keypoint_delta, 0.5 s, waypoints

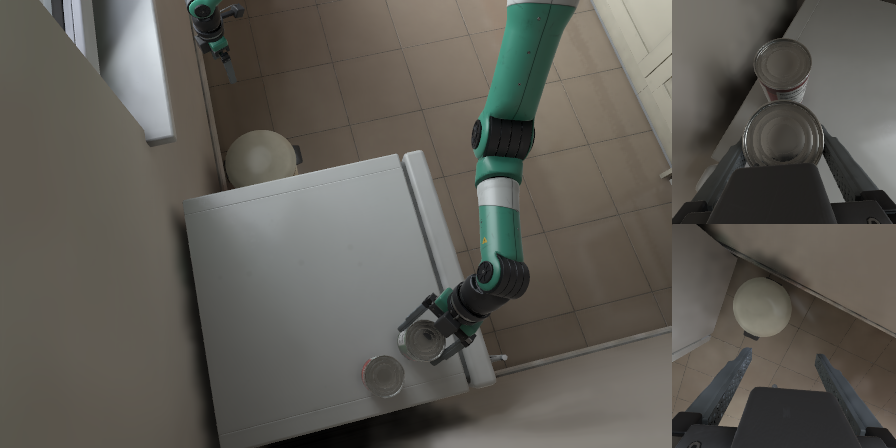R -293 1083 763, 0 100 0, -56 0 83, 80. L 167 919 39, -39 84 -37, -70 -1 72, 75. Base. Camera 1863, 1 96 29, 100 -1 0

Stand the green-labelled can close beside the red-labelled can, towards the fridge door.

R500500499500500501500500501 L506517461509500479504499503 B500500500
